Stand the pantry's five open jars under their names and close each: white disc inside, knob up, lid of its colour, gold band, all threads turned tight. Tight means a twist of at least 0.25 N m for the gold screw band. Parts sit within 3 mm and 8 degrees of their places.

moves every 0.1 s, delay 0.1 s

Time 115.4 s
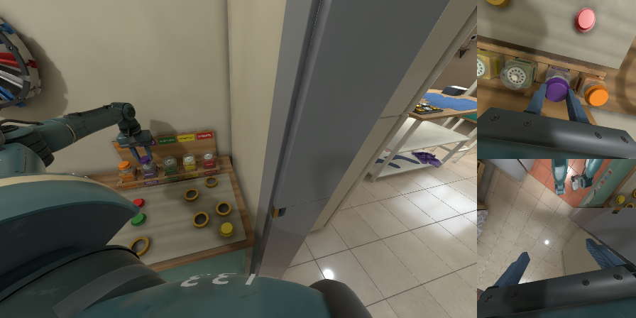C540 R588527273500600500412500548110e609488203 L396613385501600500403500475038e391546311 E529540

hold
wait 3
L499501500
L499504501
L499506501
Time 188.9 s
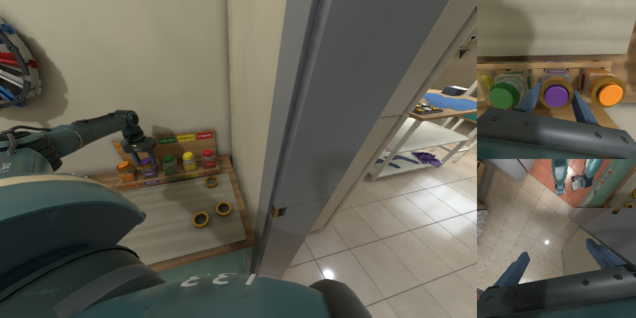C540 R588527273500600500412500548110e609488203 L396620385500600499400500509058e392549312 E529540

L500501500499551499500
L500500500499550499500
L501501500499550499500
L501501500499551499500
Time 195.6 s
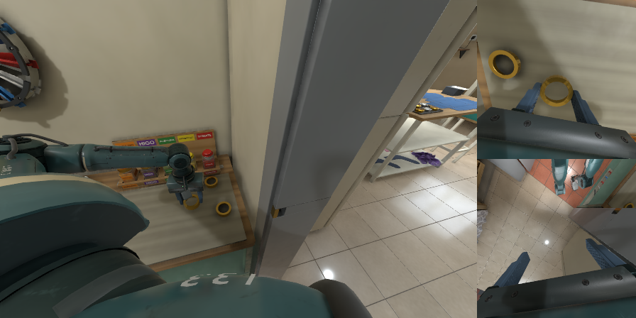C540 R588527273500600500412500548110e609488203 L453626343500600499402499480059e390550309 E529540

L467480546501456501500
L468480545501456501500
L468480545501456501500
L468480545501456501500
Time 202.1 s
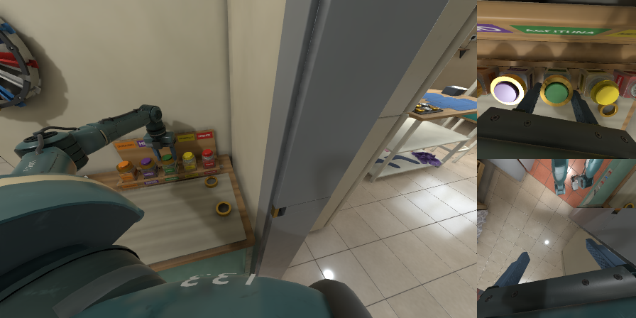C540 R588527273500600500412500548110e609488204 L417618391502600500600498500058e399553318 E529540

L499502501
hold
hold
L500501500500500500500
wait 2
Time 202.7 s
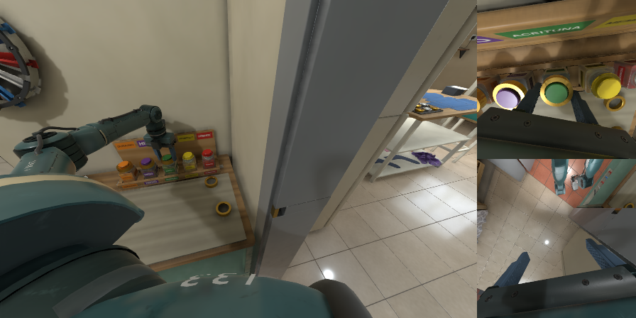C540 R588527273500600500412500548110e609488204 L417618391501600500600499490058e399553318 E529540

hold
L500500500500500500500
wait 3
L500500500500500500510
hold
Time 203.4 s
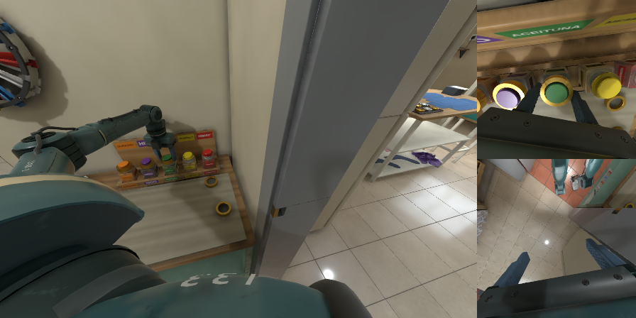C540 R588527273500600500412500548110e609488203 L417618390501600501599499490060e398553318 E529540

hold
hold
L500500501500497500500
L500501501500487499500
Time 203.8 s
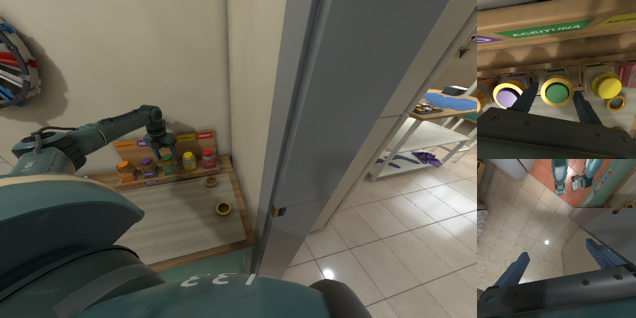C540 R588527273500600500412500548110e609488203 L417618390501600501600499490068e398553317 E529540

L499501501500475499500
L499501501500462500500
L500500501499452500500
L500500500499448500500
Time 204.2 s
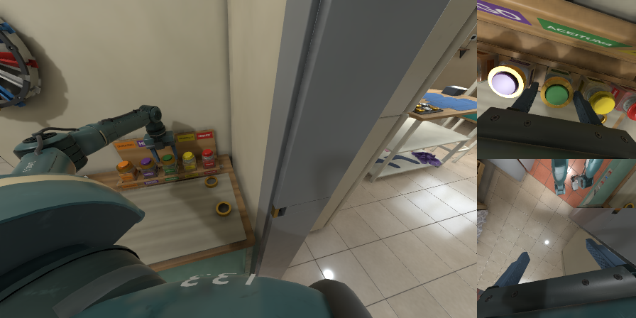C540 R588527273500600500412500548110e609488203 L417618391502600501594498535068e399554318 E529540

L499501499500447500500
L499500499500447500500
L499499499499446500500
L500500499499446500500e500498501
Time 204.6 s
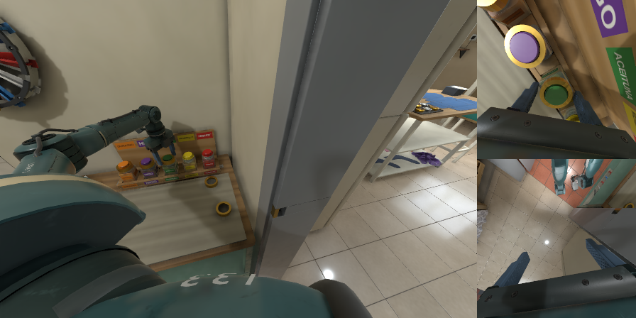C540 R588527273500600500412500548110e609488203 L417618391502600501539498592068e398554317 E529540

L500501500499446500500
L500500500499447500500
L500500499499447500500
L500500499500447500500
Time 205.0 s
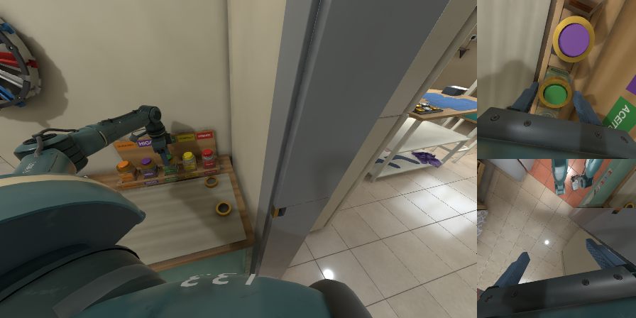C540 R588527273500600500412500548110e609488203 L417618391502600500469500595068e399554317 E529540

L500500499500447500500
L501500500499446500500
L501500500499446500500
L501500500499447500500e500498500
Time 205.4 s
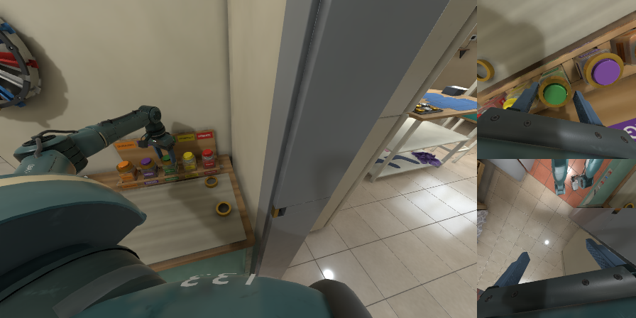C540 R588527273500600500412500548110e609488203 L417618390502600501406502533068e398555317 E529540

L500500500499447500500
L500500500500447500500
L501500500500447500500
L501500500499447500500
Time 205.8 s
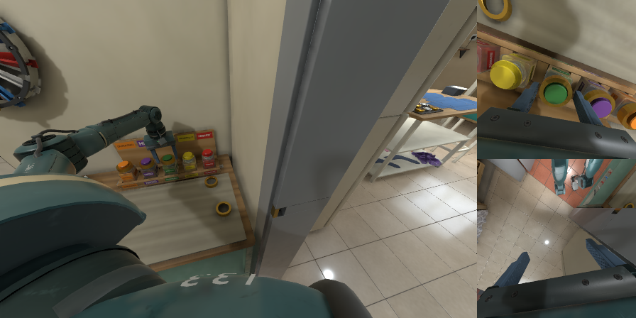C540 R588527273500600500412500548110e609488203 L417618390502600501411502454068e398555317 E529540

L501500500499446500500
L500500501500447500500
L500500501500450500500e500498501
L500500501500459500500
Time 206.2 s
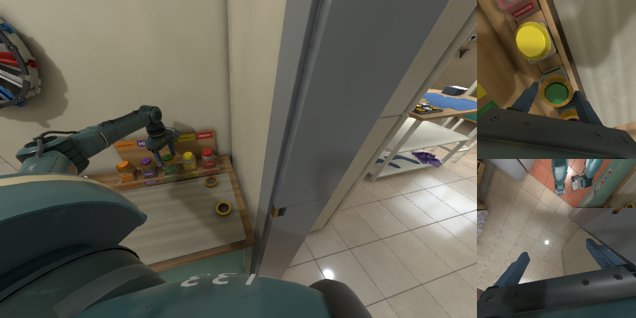C540 R588527273500600500412500548110e609488203 L418618390502600501471501404068e399556317 E529540

L500500500500471500500
L500500500500485500500
hold
hold
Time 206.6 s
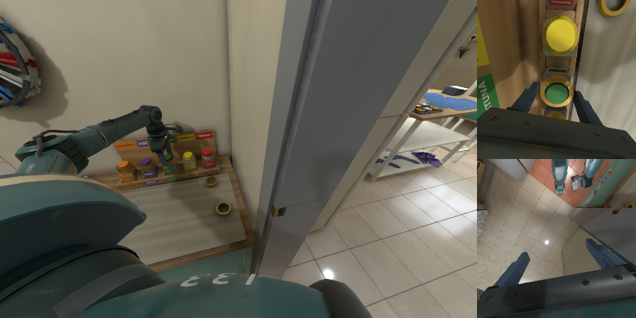C540 R588527273500600500412500548110e609488203 L418618391502600501508501400068e399555317 E529540

L500500500500501500460
L500500500500500500460
L500500500500500500460
L500500500500500500460
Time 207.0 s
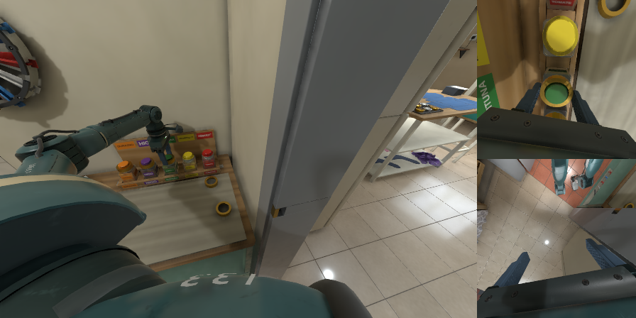C540 R588527273500600500412500548110e609488203 L418618391502600501508501400059e399555317 E529540

L500500500500500500490
L500500500500507500490
L500501500500518500490
L500501500500532500500
